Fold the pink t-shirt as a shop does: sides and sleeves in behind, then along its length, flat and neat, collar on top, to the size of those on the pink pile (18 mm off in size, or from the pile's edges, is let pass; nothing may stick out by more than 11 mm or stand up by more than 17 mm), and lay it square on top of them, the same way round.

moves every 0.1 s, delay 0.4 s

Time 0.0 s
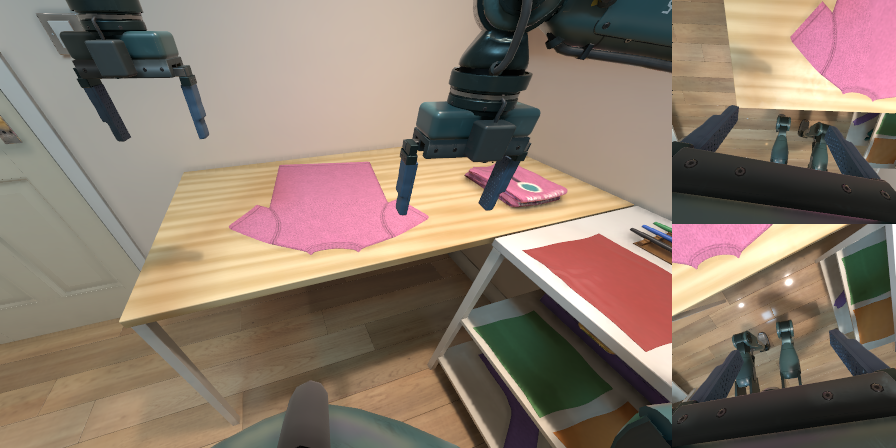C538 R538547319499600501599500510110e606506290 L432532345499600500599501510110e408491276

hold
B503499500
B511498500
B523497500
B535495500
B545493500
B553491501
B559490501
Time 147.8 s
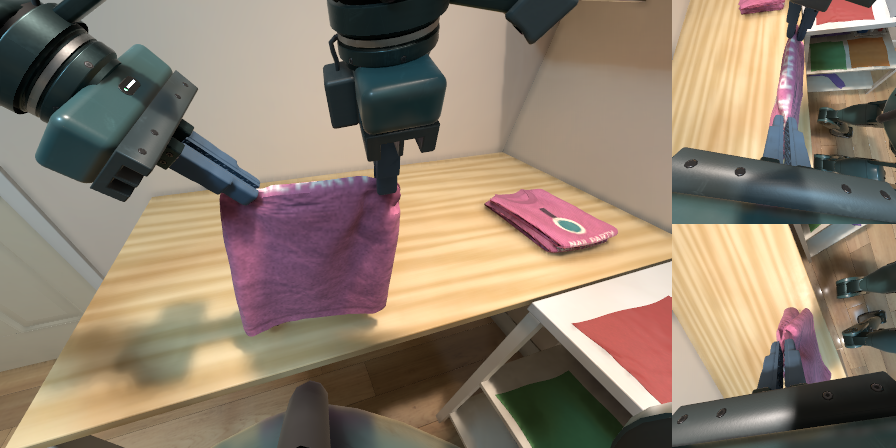C538 R515532308515595527508526404005e581482285 L479533305560576526508526404004e381523270

R501512500 L501511500
R501513500 L501513500
R501515500 L501515500
R502516500 L501516501
R501517502 L500517504499499500500
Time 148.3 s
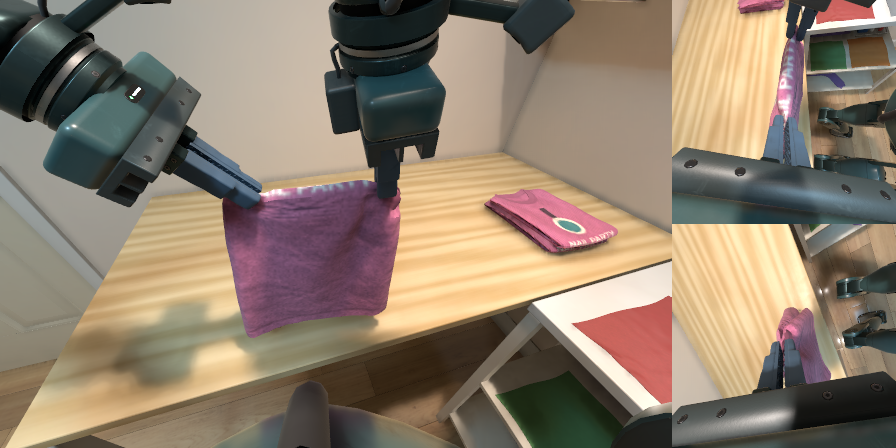C538 R515534308515595527508526404005e581482285 L479534305560576526508526404004e381523270

R500519505499500500500 L499518506
R499520510 L499519510499500500500
R499520514499499500500 L499520514499500500500
R499519515498499500500e496507509 L499520516498500500500
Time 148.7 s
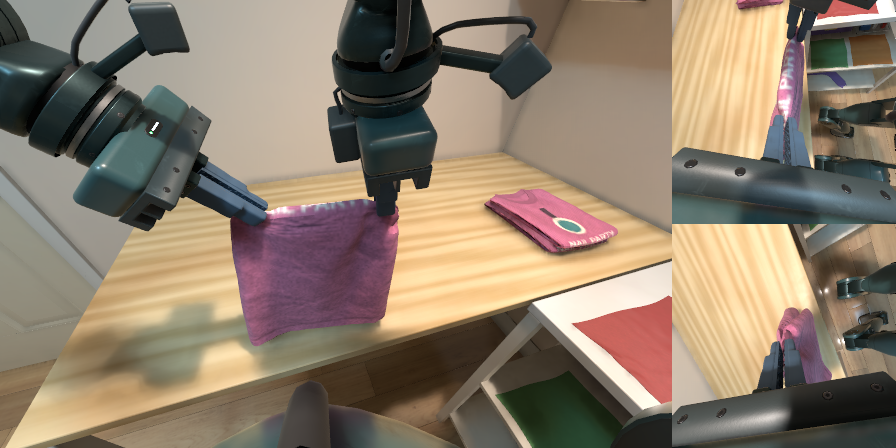C538 R515540308515595527508526404005e582484287 L480540305560576526508526404004e380526270

R499519515 L499518516
R498518516498500500500 L498517515498500500500
R499517517 L498517516
R499517517498500500500 L499517517498499500500e502505504
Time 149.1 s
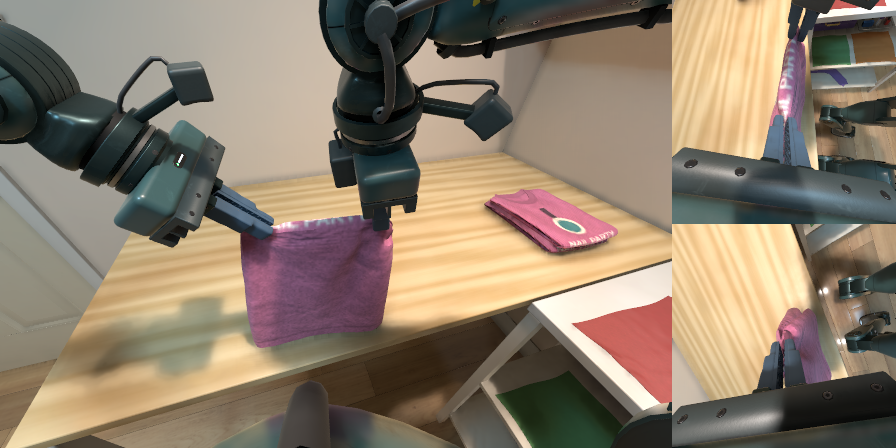C538 R515549312515595526508525403005e581487291 L480549309560576525509524403004e380530271

R499517516 L499517517498499500500
R499516517498500499500 L499516518498500500500
R499516518498500499500 L499516518498500500500
R498516518498500500500 L498515518498499501500
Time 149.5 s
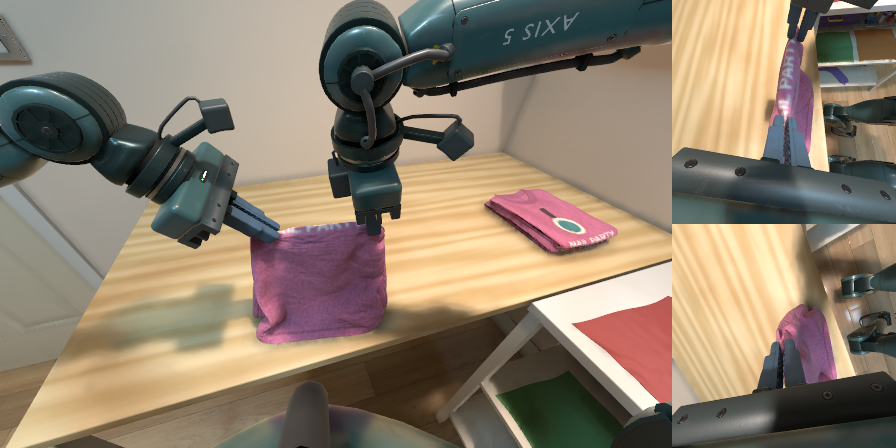C538 R515557319515596523508522403005e579491295 L479557316560577522508522403004e381535272

R499516517498499500500 L499516518498499501500
R499516517498499500500 L499516518498500500500
R499516518498500500500 L498516518498500500500
R499516518498500500500 L498516517498500501500
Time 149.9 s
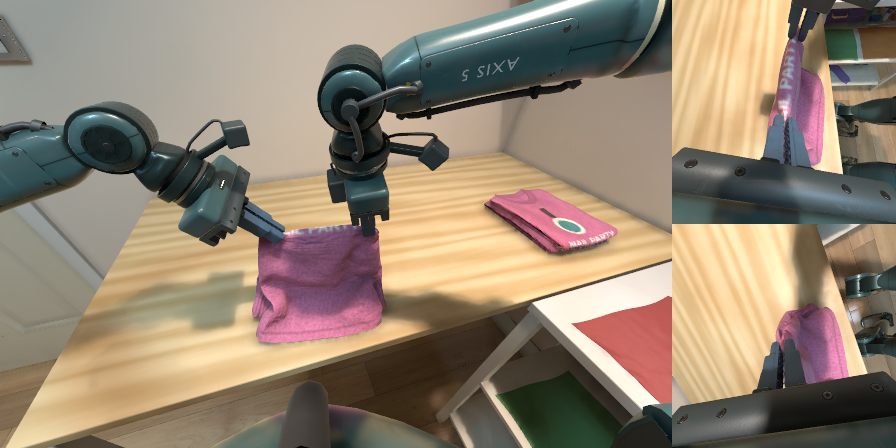C538 R514564327516597520508519402005e577496300 L478564323560578520508519402004e383538275

R499516517498500500500 L499516517498499501500
R498516517498500500500 L499516517498499500500
R498516517498500500500 L498516518498500500500
R499516517498500500500e491509506 L499517518498500500500e509504508
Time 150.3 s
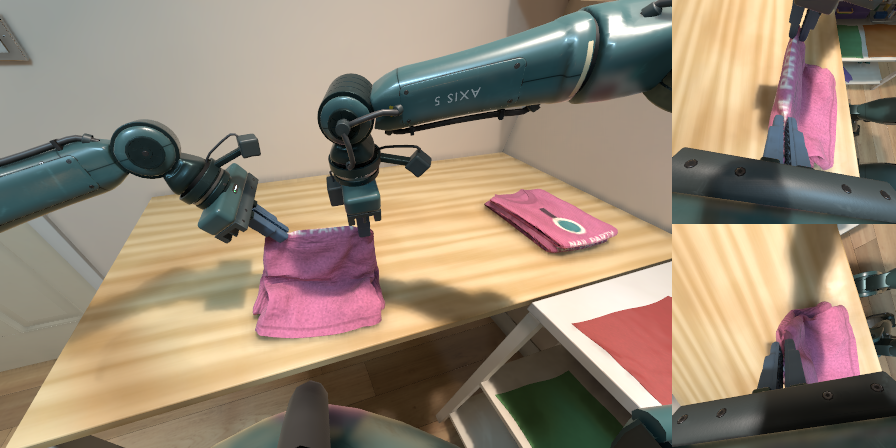C538 R513571334516597517508515402005e575501304 L478571331559579517509515402004e385541278

R499517517498500500500 L499517517498500501500
R499516517498499500500 L499516517498500501500
R499516517498499499500 L498516517497499501500
R499516517498500499500 L499516518
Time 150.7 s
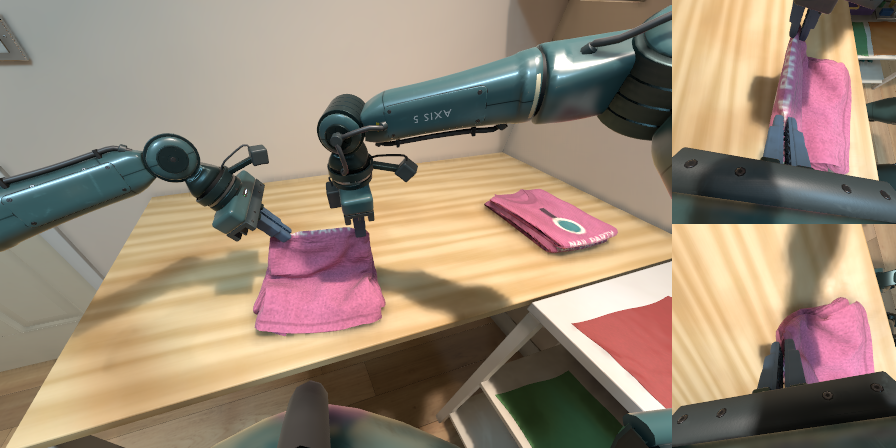C538 R512578342516598513508512401005e572507308 L477578339559580515509512401004e388544282

R498516517498500500500 L499516518498500500500
R498516518498500500500 L499516518498500500500
R499516518498500500500 L499516517498500501500
R499514517 L498514517498499501500
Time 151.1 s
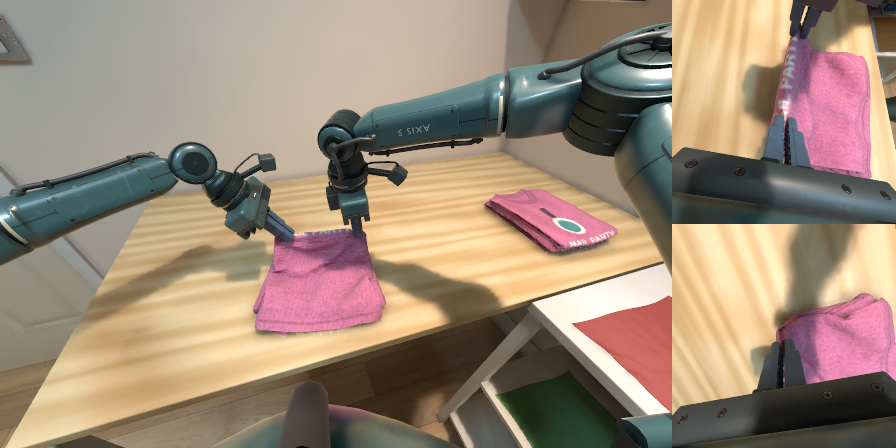C538 R512585349517598510509508401005e567511311 L476585346558581512509508401004e393546286

R499513516499500500500 L498513517498499501500
R499511515498500500500 L499511516498500500500
R499510514498500500500 L499510514498500500500
R499508513499500500500 L499509513
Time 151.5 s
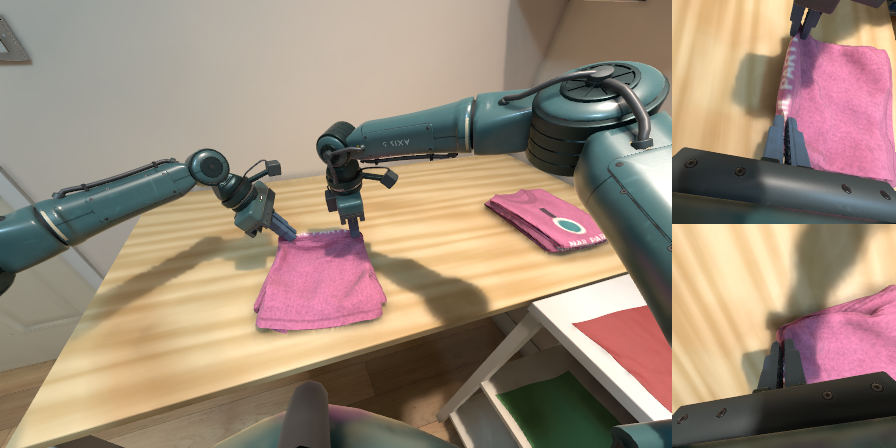C538 R511592357517598506508505400005e562518314 L476592354557581509508506401004e398550290

R499507511499500500500 L499507512499500500500
R499505510499500500500 L499506510498500500500
R499504508 L499505508
hold
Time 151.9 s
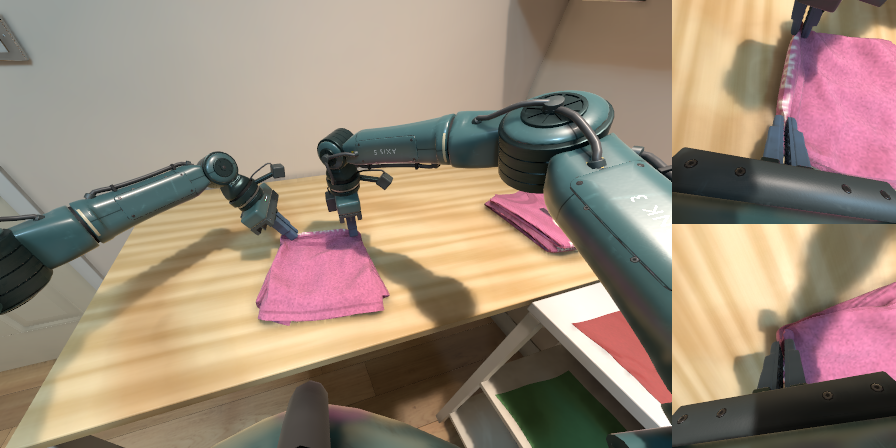C538 R511597364517599504508502400005e558524315 L475597360557582507509502400004e404552293

hold
R500501501
hold
L500501501
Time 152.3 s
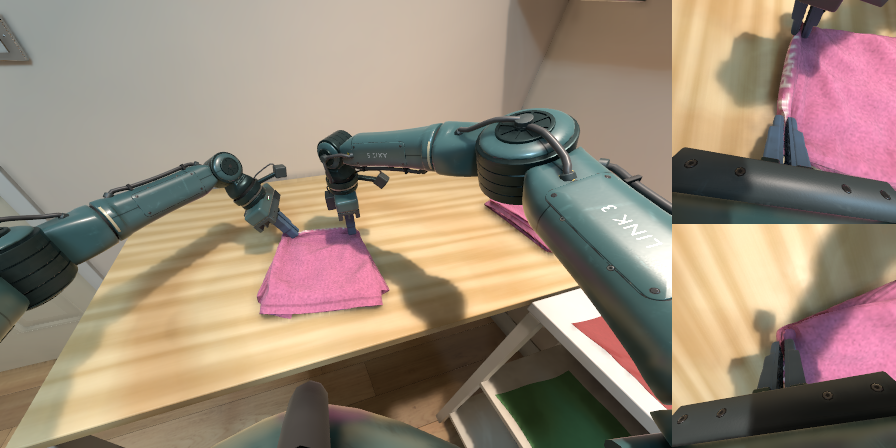C538 R510599367517599502508501400005e554528316 L475599364557582505509500400004e408553296

hold
hold
hold
hold
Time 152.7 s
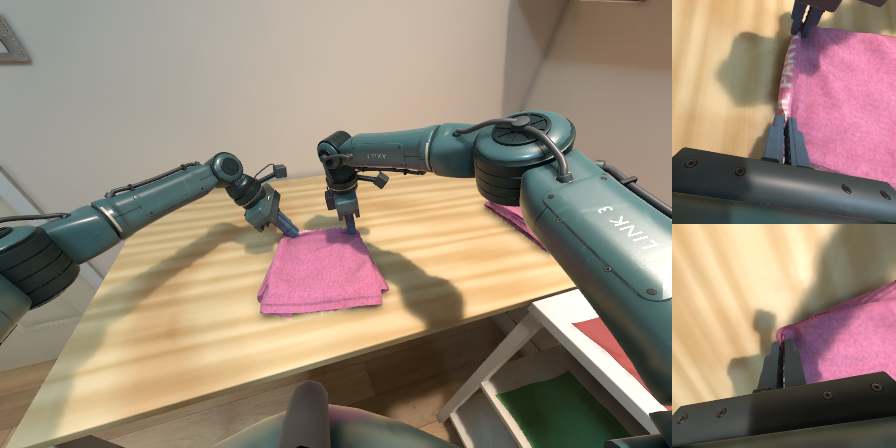C538 R510599368517599502508501400005e553529316 L475599365557582505509500400004e408553296

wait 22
R500500500499500500510 L500501500500500500510
R500500500499500499503 L500500500500500500504
R500500500500499499503 L500500501500500500509e500495501
R500499500500499500500 L500499501e500495501
R501497501500500500513 L501498500500500500519
R500495500 L501495500
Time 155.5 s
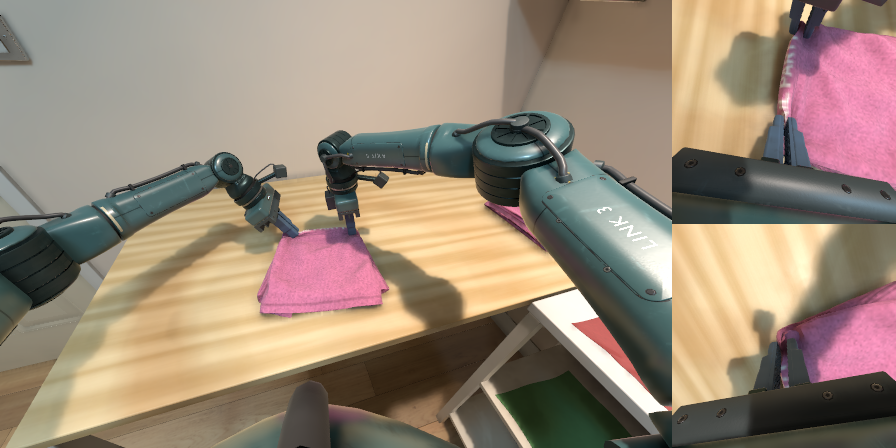C538 R510599368517599502508500400013e553529316 L475599365557582505509500400004e408553296

R500492499500500500510 L499491499501501500512
R503482496504500501500 L496480496503501500500
R505472492507499501500 L493471492504499500500
R505474489506495499500 L493475489503496500500
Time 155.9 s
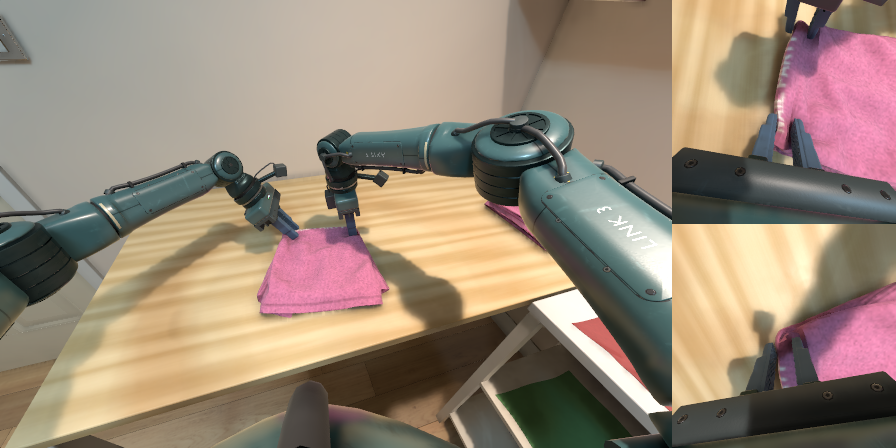C538 R510599368518598502509500400022e553528316 L475599365557582505509500400020e408552296

R504485489503489497500 L493485488501492500500
R505492490501486497500 L493492488499490500500
R506493489500485497500 L493493487499489500500
R505493488500485496500 L494494487499489500500
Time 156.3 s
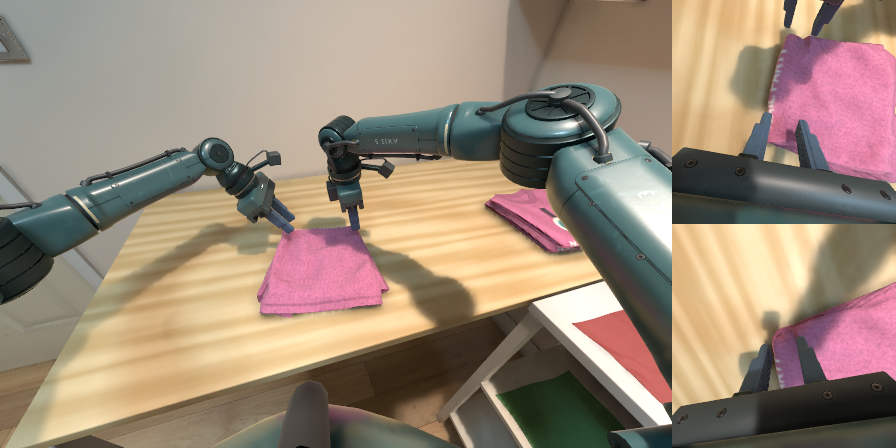C538 R512589366517598509510507401032e558522315 L473589363557582509510504401032e404549294

R504494488500485496500e508488495 L494495487499489500500
R504495488500485496500 L494495487498489500500
R505496488500484496500 L494496487498489500500
R505496488501484496500 L494497487499489500500e487491488
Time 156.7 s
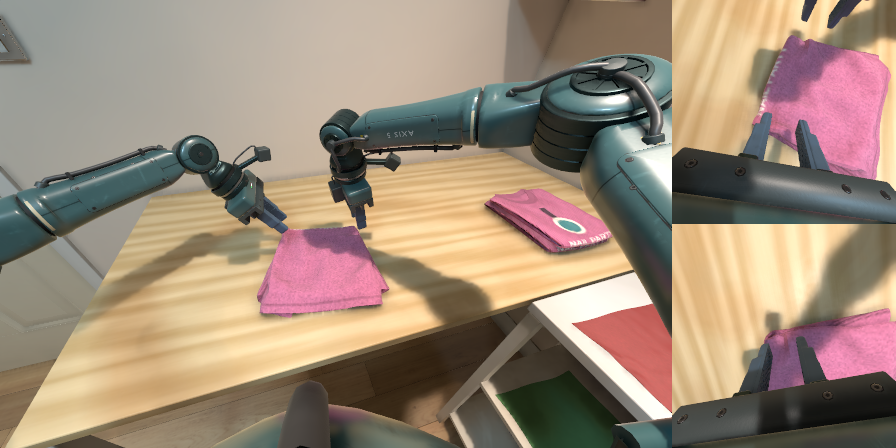C538 R514586361519597515531508405032e564516313 L470586357555582517525504403032e396546289

R504496487501485496500 L495497486499489500500
R503497487500485496500 L495497486499489500500
R503498488500485496500 L496498486498489500500
R504498488500485497500 L496498486498488500500
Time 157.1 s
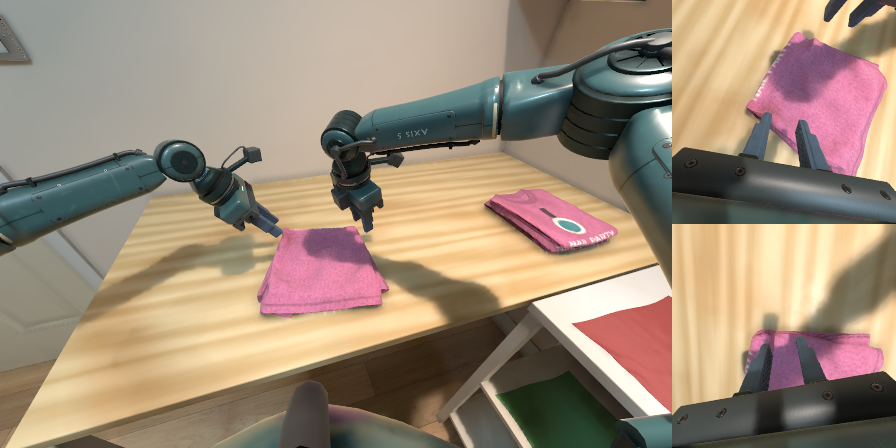C538 R516583356521596520553506415032e567512311 L468584352551582525540502409032e390544283

R503498487500485497500 L497498487499488500500
R503499487500484496500 L498499487499489500500
R502500487500484496500e506492496 L499500487499489500500
R502500488501485497500 L499501486499490500500
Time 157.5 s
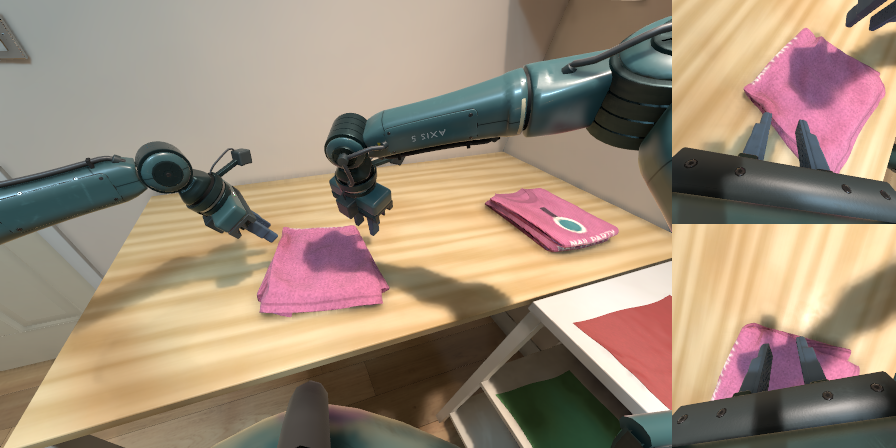C538 R517582351521594527571504429032e572509309 L466582346546583532555501417032e385540278

R502500487502485498500 L500501486499491500500
R502501487502484499500 L500501487499491500500
R502501487503484500500 L501501487499491500500
R502502487503485500500 L501503486499492500500
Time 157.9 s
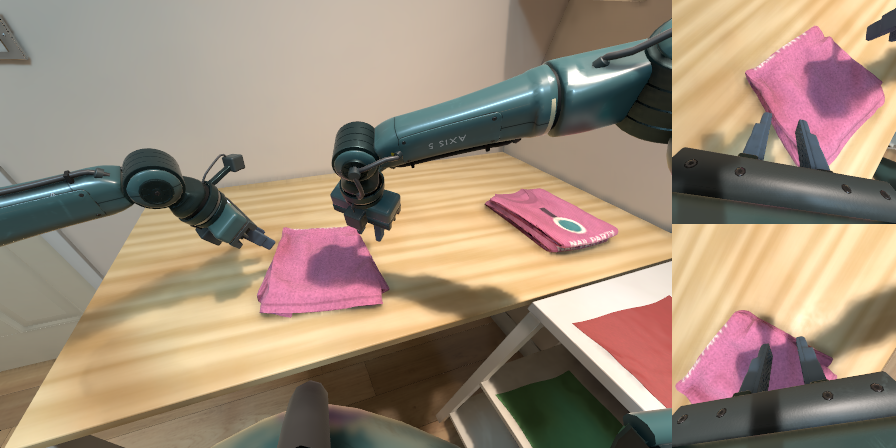C538 R519582345519593532585500448032e575507307 L465582340540583539569500428032e382539275

R502503487502485500500 L500504486500492501500
R501504487502484500500 L500504486500492501500
R501505487503484500500 L501504486499492500500
R501505487503484500500 L500506486499492500500
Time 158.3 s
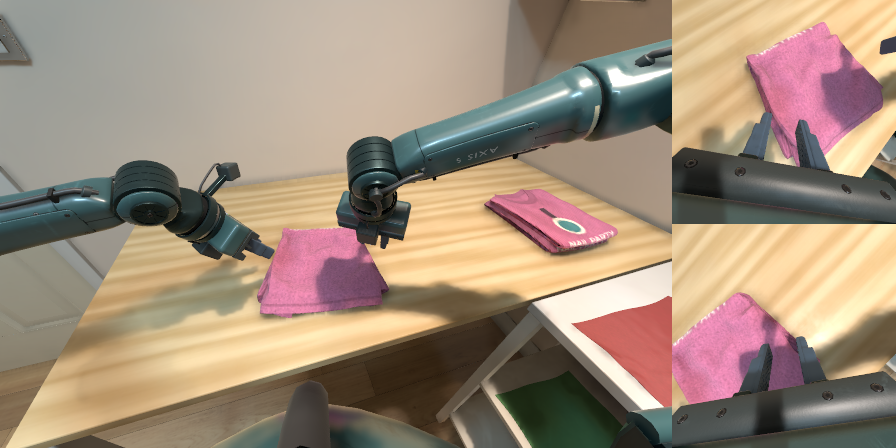C538 R520582339512591540595501469032e581505305 L465583334535583543578500437032e381539273

R501505486503485500500 L500507487499492500500
R502507486502485499500 L501508487499492500500
R502508487502485499500e512502495 L501508487500492501500
R501508488502485500500e511503495 L501509488500492501500
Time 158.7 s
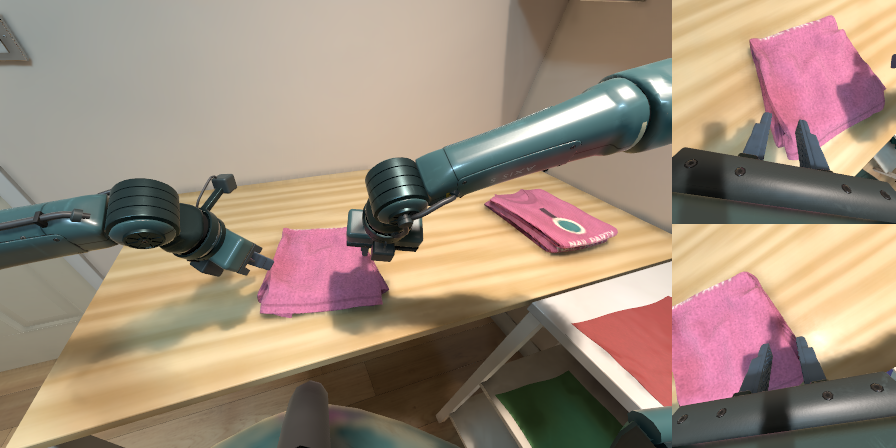C538 R520584334502589545600501492032e587506303 L465585328529583547585500447032e381539273

R501507489503486500500 L501508488499493500500
R501508490502488500500 L500508490499493500500
R501508491502489500500 L500509491499494500500
R500511492502490501500 L500511492500495500500
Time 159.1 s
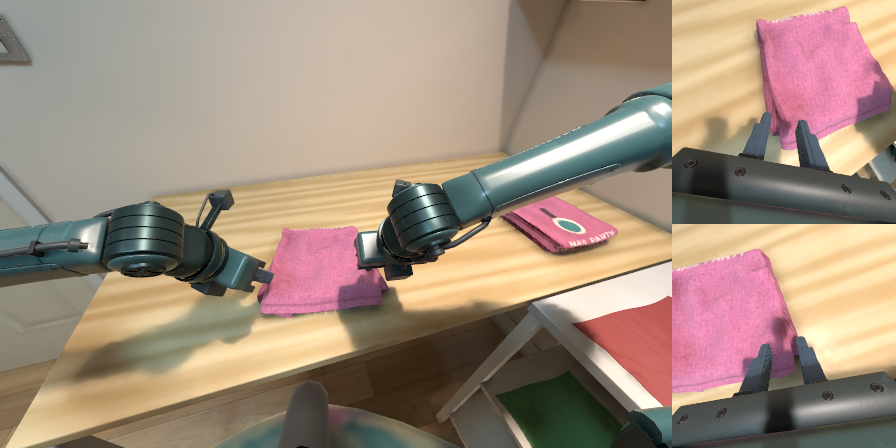C538 R521587328492587548599500515032e592507300 L466588323523584550591500458032e381540273

R500514493502491501500 L500513494500495500500
R500515494502493501500e507516502 L500514495500495500500
R500513495502495501500e508521503 L501513496500496501500e504505505
R500508497501497500500e506516502 L500508497e503501503
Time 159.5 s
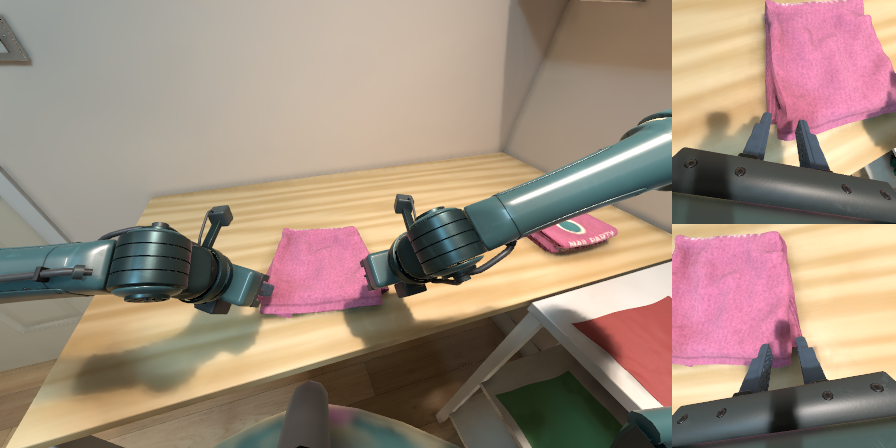C538 R521590324483585550594499533032e597509299 L466592319518584551594499467032e382543275

L500503499
hold
R500500500
hold
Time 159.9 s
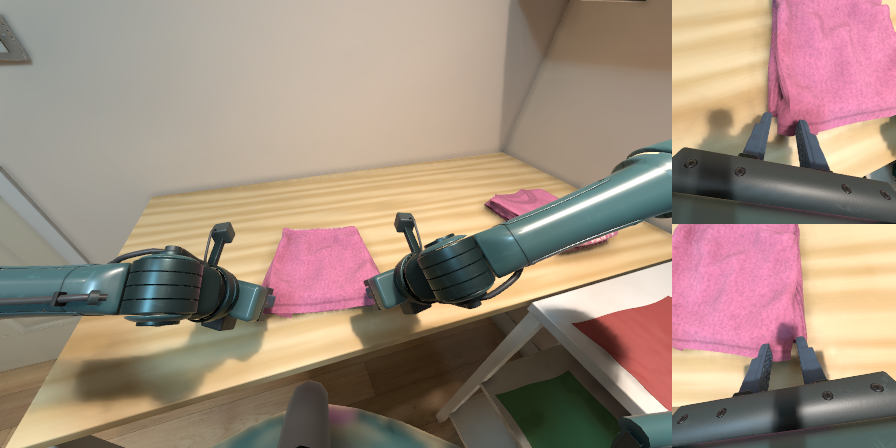C538 R521596322478584550591500542032e601516300 L466597317514584553596500473032e384546277

hold
hold
R501501500 L501500501
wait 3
R499503500 L500504499
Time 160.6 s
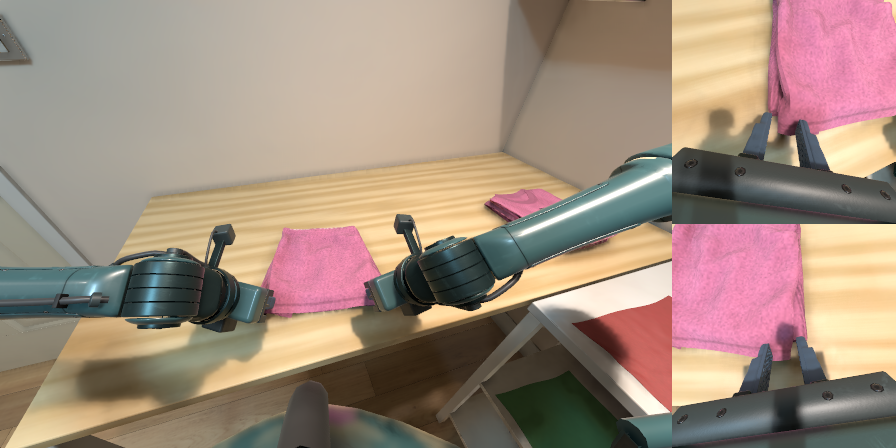C538 R521596322478584550591499542032e601518300 L466597317514584553596500473032e384545277

R499507500 L500508499
R499510500499500501500 L500510499500499499500
R499510500 L500508499
R499505500 L500505499
hold
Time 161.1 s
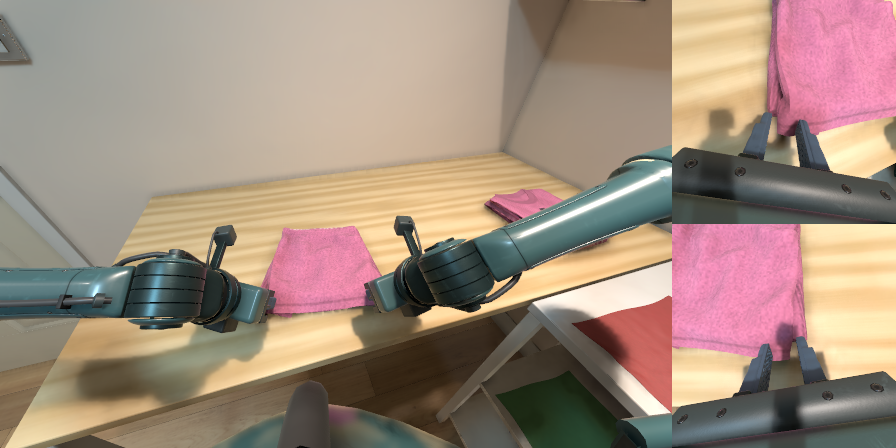C538 R521597322478584550591499542032e601518300 L466598317514584553596500473032e384546277

hold
hold
R500501500 L500501500
R500502500 L500502500
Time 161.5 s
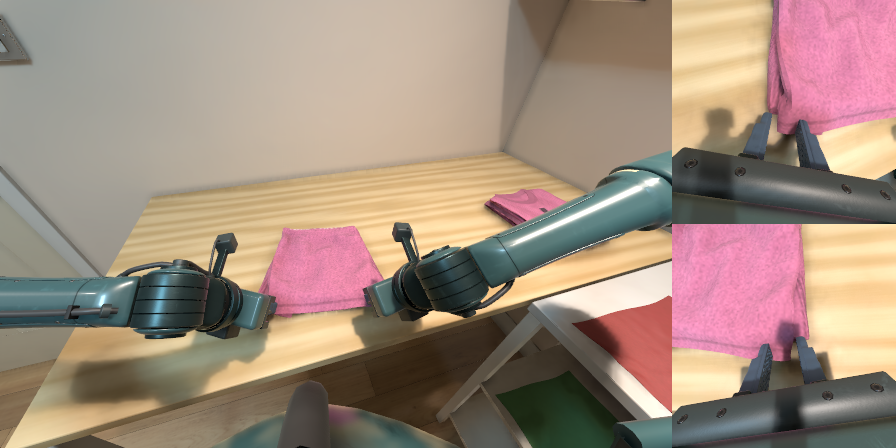C538 R521600322477584549591500542032e601521301 L466601316514584553597500474032e384548277

R500503500 L500503500
R500503500 L500503500
R500503500 L500503500
R500503500 L500503500
R500504500 L500503500
hold
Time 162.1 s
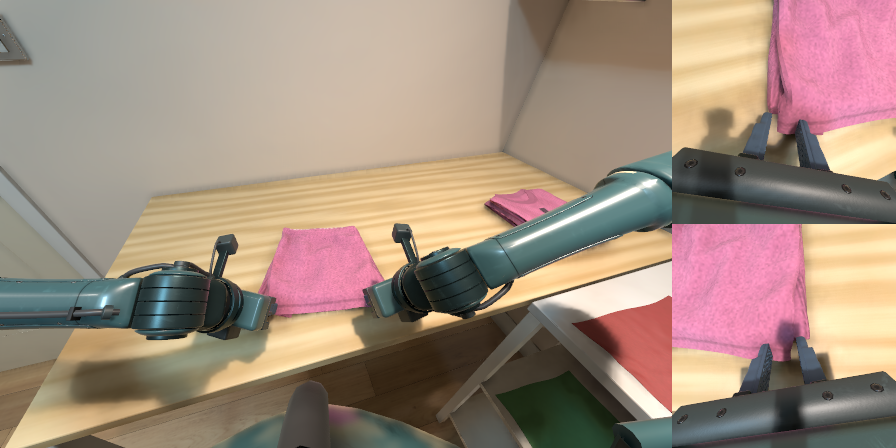C538 R521601322477584549591500542032e600521302 L466602316514584553597500474032e384549277

L500503500
hold
hold
hold
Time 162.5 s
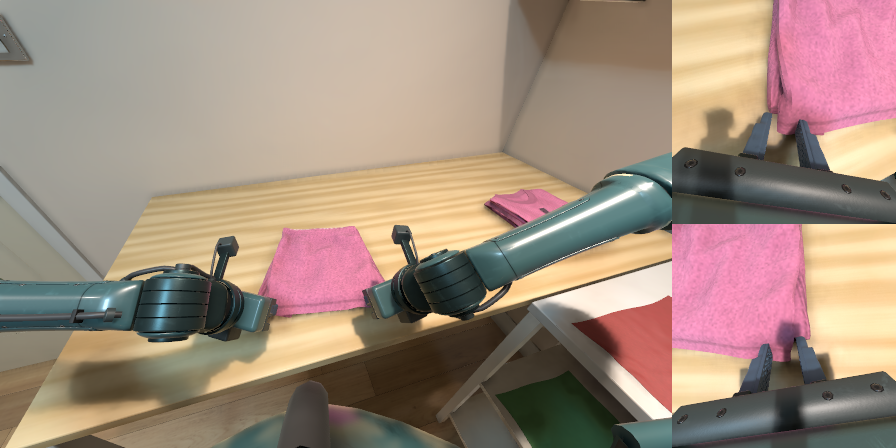C538 R521602322477584550591500542032e600522302 L466603316515583553597500474032e384549277

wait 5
R500503499500500499496 L500503500499500501497
hold
R499503499499500499495 L501503500499500500494
R498503499 L502503499
R498503499499500499495 L502503499500500501494
L502503499
R499503499500500500495 L501503500499500500495
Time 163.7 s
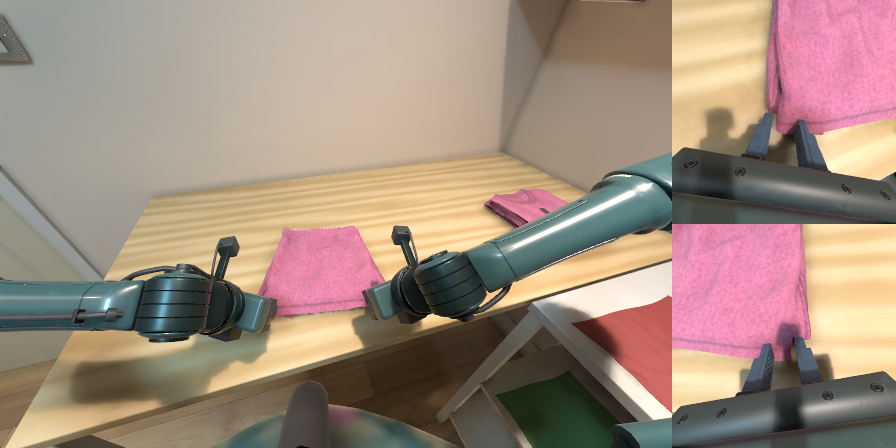C538 R521602322477583550591500542028e600522302 L466603316515584553597500474029e385549277

R498503499 L502503500499500500500
R498503499499500499496 L502503500499500501496
R498504499 L502503499
R499503499499500499497 L502504499499499500497
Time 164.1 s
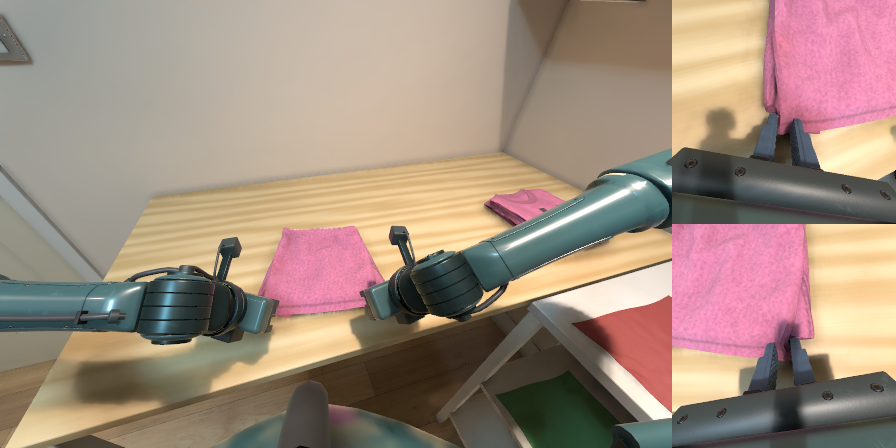C538 R520602322477584550591500542018e599522303 L467603316514583553597500474018e385549278

R498503498 L502503499
R498504499500501500500 L502503500
R498503499 L502503499
R498503498 L502503499
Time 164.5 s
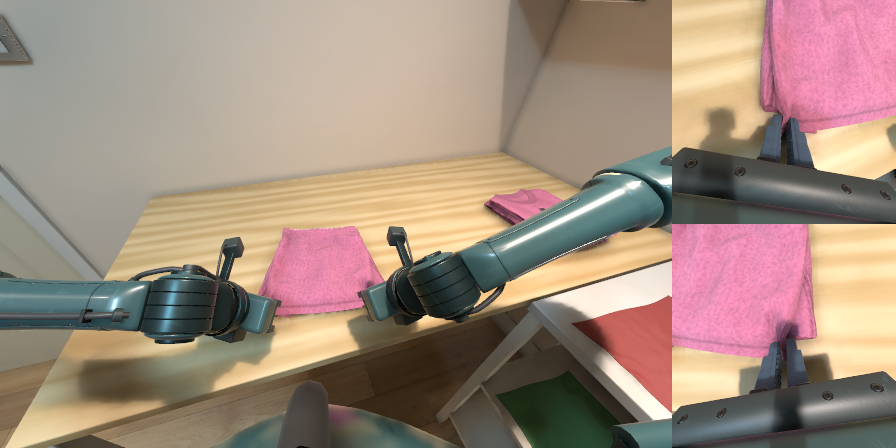C538 R519602321477584550591500542008e598522304 L468603316514584553597500474009e386550279

hold
hold
hold
hold
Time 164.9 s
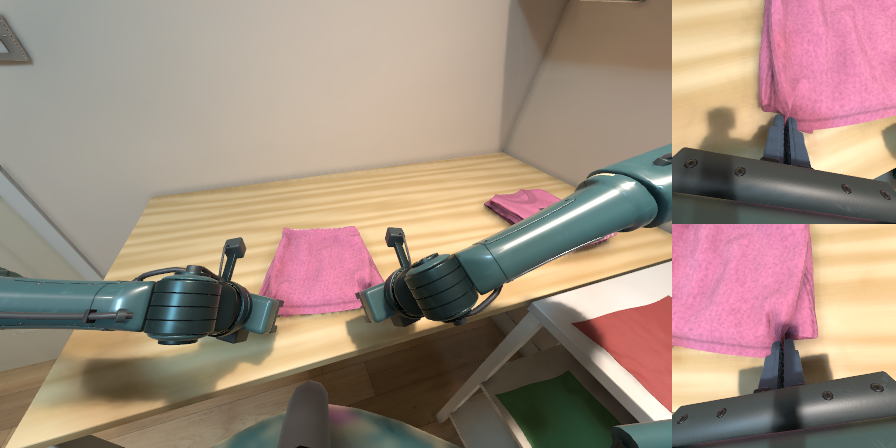C538 R518602321477583550591500542003e597522304 L469603316514584553597500475004e387550280

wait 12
R499498501 L501498502500501500500
R499491504498499500500 L501492504
R499484507 L500484507
R499479509 L500479509500500501500
R499477512 L499476512
R498475514501500500500 L499475514501500500500
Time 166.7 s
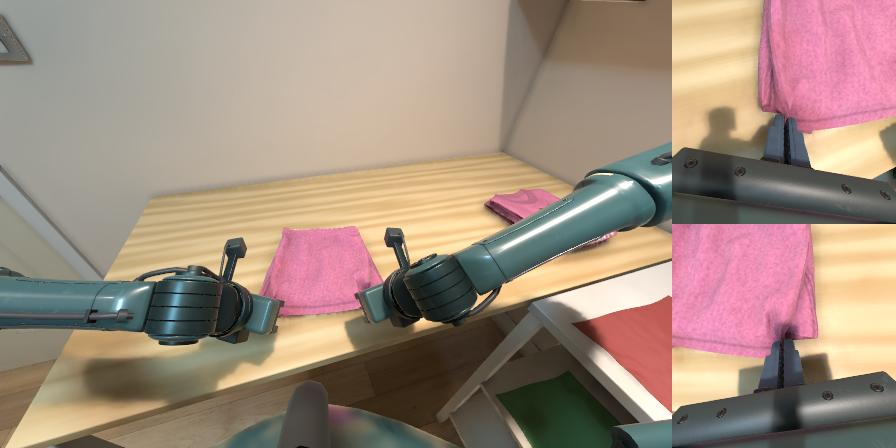C538 R518601320477584550591500542003e596522304 L469602316514584553597500474004e387550280

R498474515502500500500 L499474515
R499474516e502493495 L499474516502500499500e499484500
R499475518501500501500e503487492 L499475517
R499477518501500501500e501486491 L498477518502500500500
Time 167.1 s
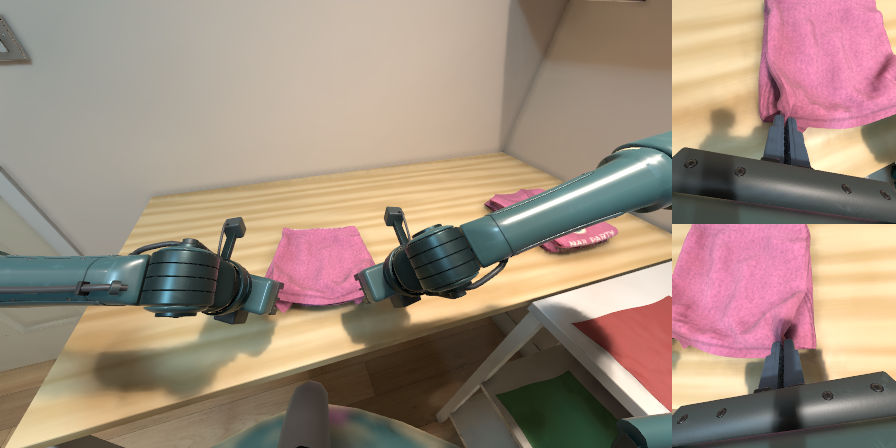C538 R517593324477584549591501542003e598516301 L469594319514584553597500474004e387545281

R499478518502500501500e501489492 L499478518502501500500
R499478519503500501500 L499477519502500499500
R499479521503500501500 L499478520503500499500
R498480522503500501500 L498480521503500499500
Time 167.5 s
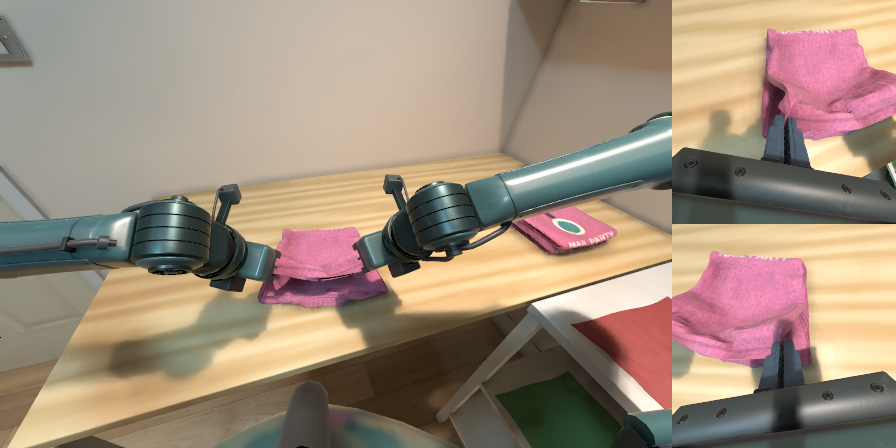C538 R516583331476583550591500543003e600511298 L469584326515583554597500474004e387540281

R498480523503500501500 L498481523503500499500
R498481523503500501500 L498481524503500499500
R499483523503501501500 L498483523503500499500
R499485522502501501500 L498485521503500499500e503493502
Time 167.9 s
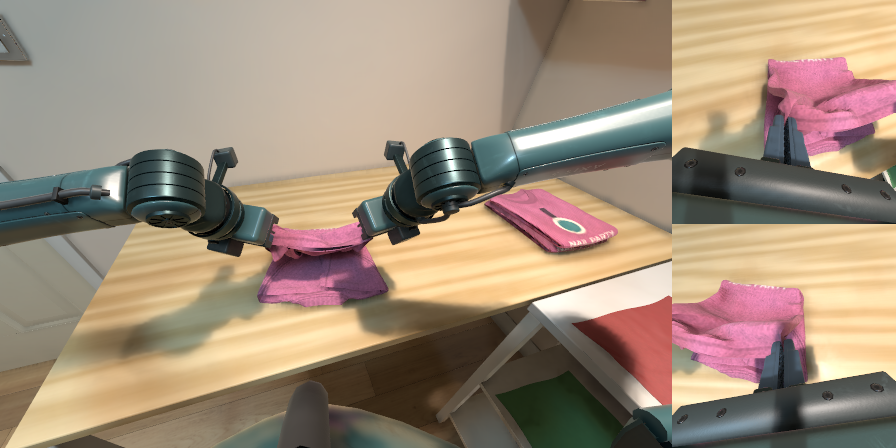C538 R516573339475581553590500543003e600507295 L468573334515581557596500473004e388535282

R498489518502500501500 L498489517
R499492513 L499492513502500500500
R500496507 L500496508
L500498503
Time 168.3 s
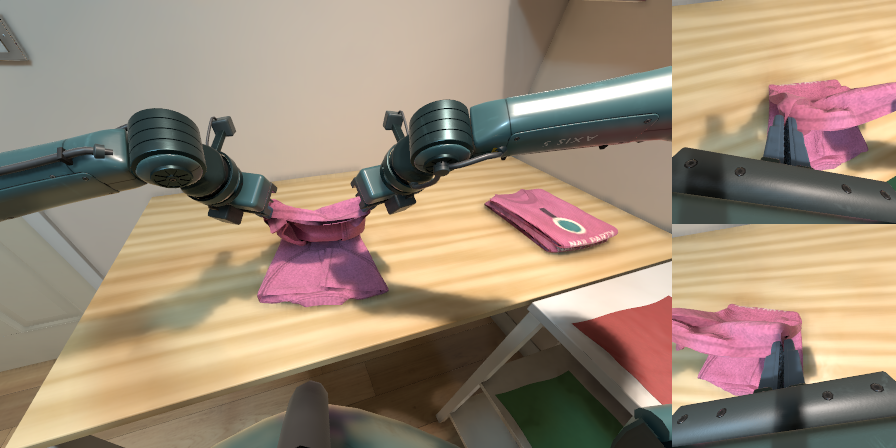C538 R515564349474579556591500542003e599506295 L467565344517578560596500473004e389533283

hold
hold
R500500500
hold
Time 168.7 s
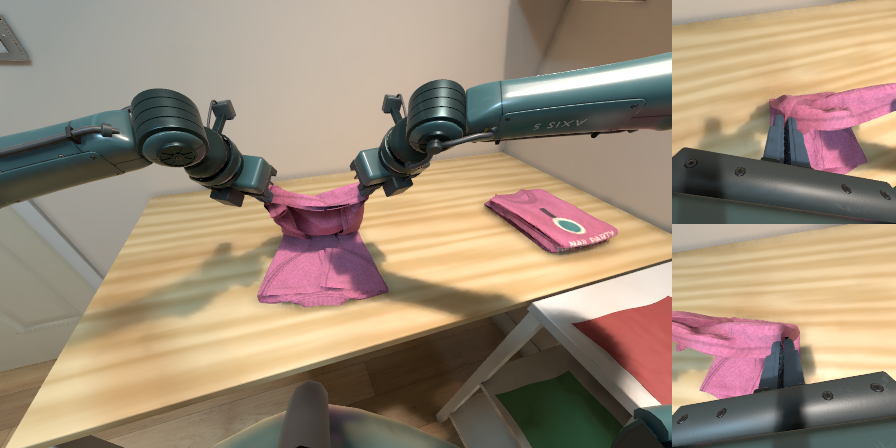C538 R515561354473577557591500542003e598506296 L467562350517577562596500473004e391532284

hold
R500495504 L499495503
R500489507501500501500 L498489507
R500485509 L498485509500499500500
R501484510 L498484510
R500485510 L498485509
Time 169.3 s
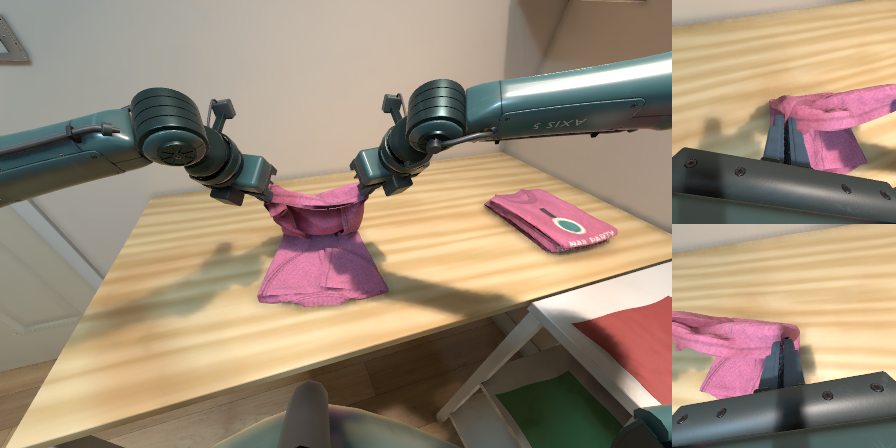C538 R515560355473577557591500542003e598506296 L467562350517577562596500473004e391532284

R501488509501501500500 L497488508
R501493505 L499493505
L500497502
hold
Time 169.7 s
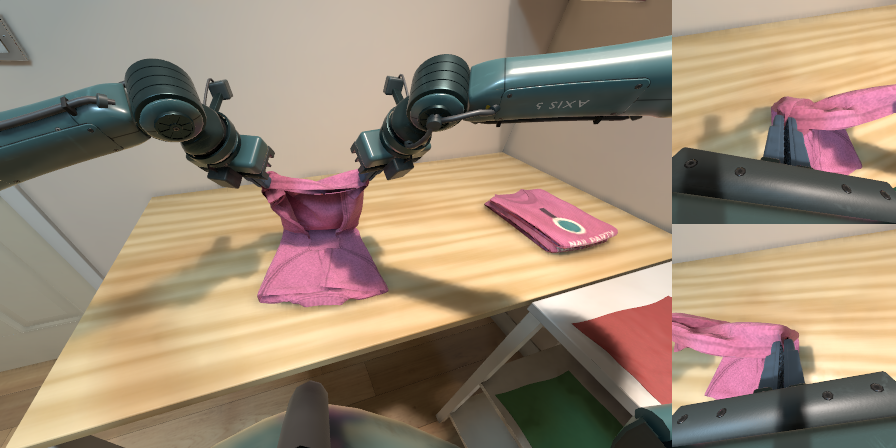C538 R515554359472577558591501542003e598505296 L466555354516577562597500474004e392529285

hold
hold
hold
hold
B501500500
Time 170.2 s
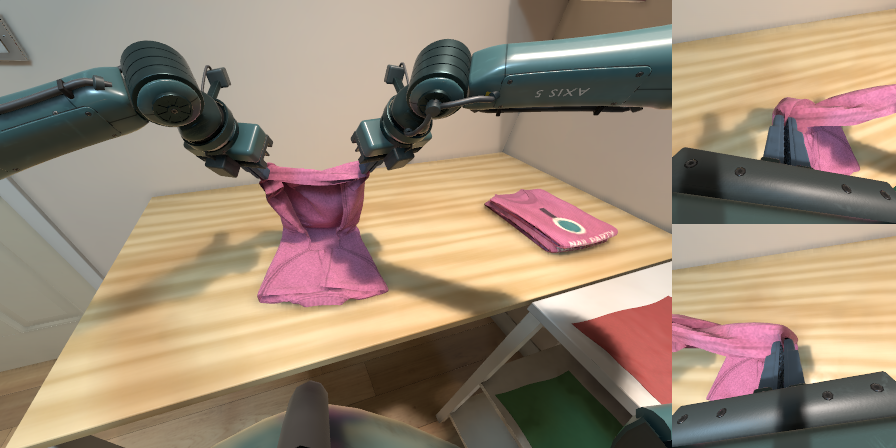C538 R515552360473576559591500542003e597504296 L465553355516577562597500474004e393528285

B509500500
B523500500
B539500499
B550500499
B554500500
B552500500
B543500499
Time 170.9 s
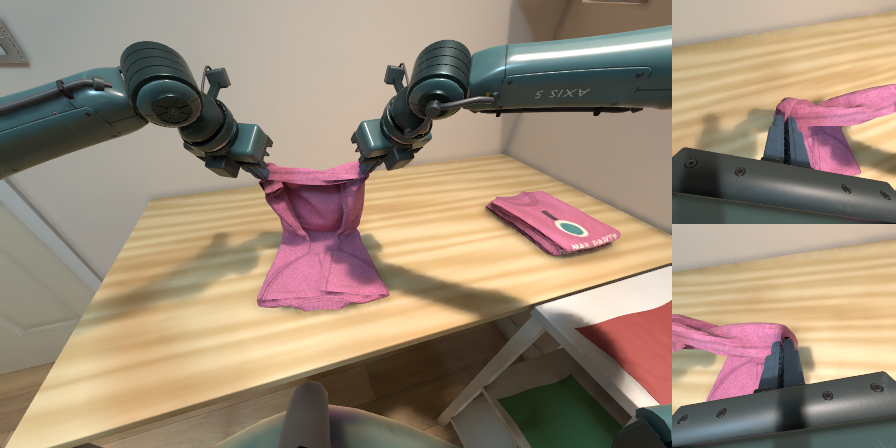C538 R515551360473576559591500542003e597504296 L465552355516576562597500474004e393528286

B530500499
B513500500
hold
hold
